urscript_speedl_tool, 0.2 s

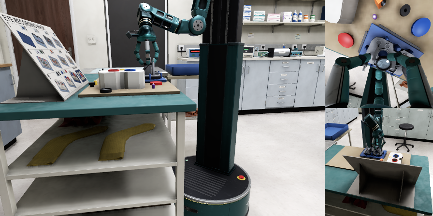R -71 48 1057, 3 100 0, -10 1 99, 47, tips 0 -31 151, 28 16 152, -28 16 152. Base. Camera 1014, 0 26 97, 100 1 0

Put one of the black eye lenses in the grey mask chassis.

speedl(in_tool([0.001, 0.001, 0.041, -0.04, -0.01, 0.00]), a=5)
rq_move(181)
set_thumb([0.000, 0.000, 0.000])
set_index([0.000, 0.000, 0.000])
set_middle([0.000, 0.000, 0.000])
set_base([0.000, 0.000, 0.00])
